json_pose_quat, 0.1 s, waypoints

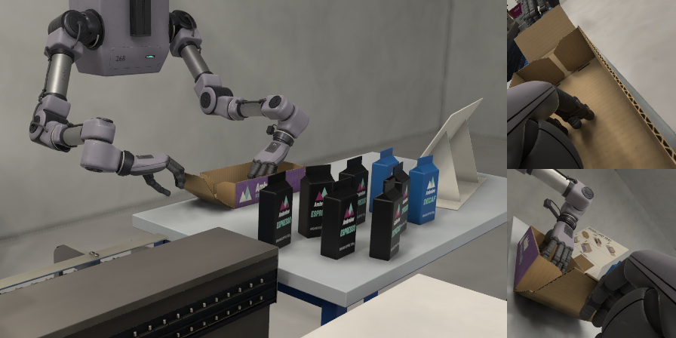R 566 -267 867, 25 52 -81, 35 73 58, 21, tips 16 27 124, 22 62 125, 5 64 125, -12 64 122, -32 64 110. L 595 63 815, -4 -2 -100, 0 100 -2, 96, tips 16 9 123, 26 -105 124, 5 -107 124, -16 -106 122, -40 -102 103. Base. Camera 1880 -1417 1354, -65 72 -24, 74 67 3
{"right": {"position": [0.566, -0.267, 0.867], "rotation": [0.067, 0.213, 0.928, 0.297], "gripper": 0.021, "thumb": [0.016, 0.027, 0.124], "index": [0.022, 0.062, 0.125], "middle": [0.005, 0.064, 0.125], "ring": [-0.012, 0.064, 0.122], "little": [-0.032, 0.064, 0.110]}, "left": {"position": [0.595, 0.063, 0.815], "rotation": [0.021, 0.002, -1.000, 0.011], "gripper": 0.096, "thumb": [0.016, 0.009, 0.123], "index": [0.026, -0.105, 0.124], "middle": [0.005, -0.107, 0.124], "ring": [-0.016, -0.106, 0.122], "little": [-0.040, -0.102, 0.103]}, "base": [0.000, 0.000, 0.000]}

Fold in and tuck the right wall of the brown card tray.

{"right": {"position": [0.573, -0.254, 0.869], "rotation": [0.067, 0.202, 0.926, 0.312], "gripper": 0.022, "thumb": [0.015, 0.028, 0.125], "index": [0.022, 0.063, 0.126]}, "left": {"position": [0.588, 0.068, 0.799], "rotation": [0.028, 0.012, -0.999, -0.012], "gripper": 0.095, "thumb": [0.016, 0.008, 0.123], "index": [0.026, -0.104, 0.125], "middle": [0.005, -0.099, 0.128], "ring": [-0.016, -0.107, 0.122], "little": [-0.039, -0.101, 0.103]}}
